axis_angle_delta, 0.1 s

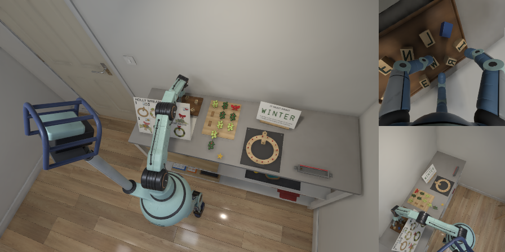R 685 161 917, 6 38 -92, 83 49 25, 60, tips 0 -29 146, 50 28 147, -25 14 147. Base. Camera -178 -446 2266, 41 28 -87, 29 -94 -17

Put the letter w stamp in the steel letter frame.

position: 0.0 -0.1 -1.3; gripper: 6.1; thumb: 0.0 0.0 0.0; index: 0.0 0.1 0.0; middle: 0.0 0.0 0.0
base: 0.0 0.0 0.0
